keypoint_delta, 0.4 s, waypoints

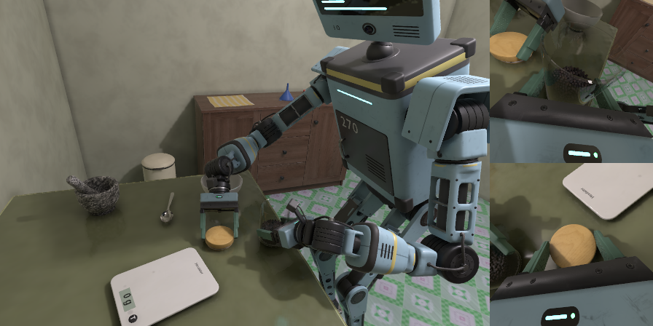R -56 566 653, 6 64 -77, -100 1 -7, 83. L 100 553 679, -54 45 71, 80 -1 60, 85. Camera 1374, 1 45 89, 100 -3 0

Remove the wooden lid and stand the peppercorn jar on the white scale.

R501505501490500498509500500 L500499500493500494508500506
